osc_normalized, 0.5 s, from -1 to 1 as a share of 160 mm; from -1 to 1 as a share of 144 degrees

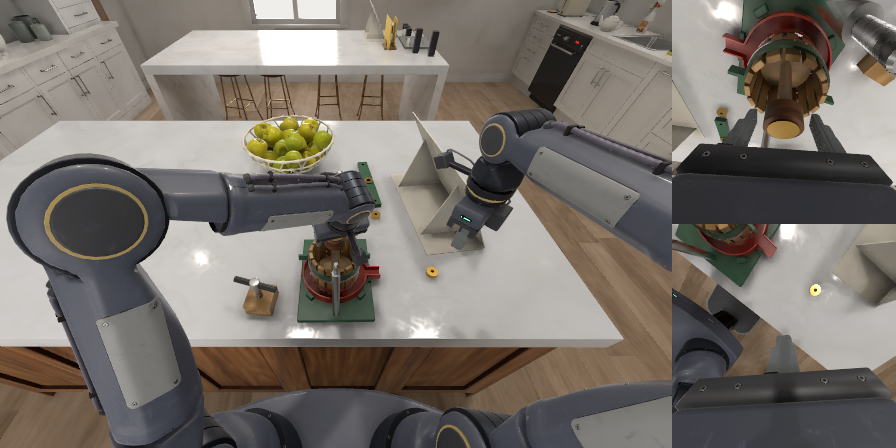R 383 -243 274, 0 1 -100, 71 -70 -1, 0. L 469 1 182, 38 11 -92, -27 96 0, 72. Base. Head 0 47. Camera 52 -1 682, 68 0 -73, 0 -100 0

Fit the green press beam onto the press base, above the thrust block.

[0.000, 0.000, 0.000, 0.000, 0.000, 0.000, 1.00, -0.025, 0.083, 0.478, -0.003, 0.007, 0.041, -0.31, 0.000, 0.000, 0.000, 0.000, 0.000]
